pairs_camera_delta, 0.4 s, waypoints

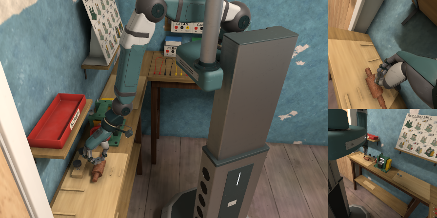R -251 192 1083, -3 82 57, -90 23 -38, 16, tips 15 30 124, 24 60 125, 6 62 125. Base. Camera 890, 2 -81 -58

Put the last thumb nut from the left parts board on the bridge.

position x=+7 y=-72 z=+34 rotation rx=+0.1 ry=+4.8 rz=+3.9 grip=-15 thumb thumb_x=+2 thumb_y=+18 thumb_z=-6 index index_x=-2 index_y=-9 index_z=-3 middle middle_x=+0 middle_y=-9 middle_z=-4 | base forward=+0 left=+0 turn_left=+0.0
